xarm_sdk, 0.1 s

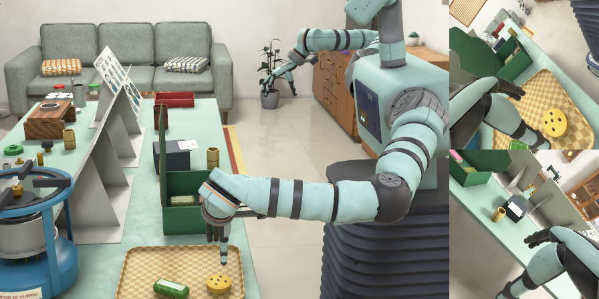R 275 -419 1003, 0 0 -100, 100 0 0, 81, tips 13 -10 103, 18 89 104, 3 90 105. L 535 365 885, 1 -1 -100, -16 99 -1, 78, tips 12 6 105, 17 -84 105, 4 -85 106. Base. Camera 591 1326 1468, -7 -93 -35, -100 7 0
right.set_servo_cartesian([275.5, -419.4, 1003.0, -179.9, 0.0, 90.0])
right.set_gripper_position(850)
right.move_thumb(12.6, -10.3, 103.3)
right.move_index(17.8, 89.0, 104.3)
right.move_middle(3.4, 89.6, 105.3)
left.set_servo_cartesian([534.8, 364.7, 884.9, -179.6, 0.3, -170.7])
left.set_gripper_position(817)
left.move_thumb(12.5, 5.6, 104.7)
left.move_index(17.5, -84.4, 105.5)
left.move_middle(3.6, -84.6, 105.5)
base.move(0.0, 0.0, 0.0)

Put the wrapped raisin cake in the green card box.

left.set_servo_cartesian([535.7, 364.6, 849.5, -179.6, 0.3, -170.7])
left.set_gripper_position(775)
left.move_thumb(12.5, 1.6, 105.7)
left.move_index(17.5, -81.3, 106.5)
left.move_middle(3.6, -83.5, 105.5)
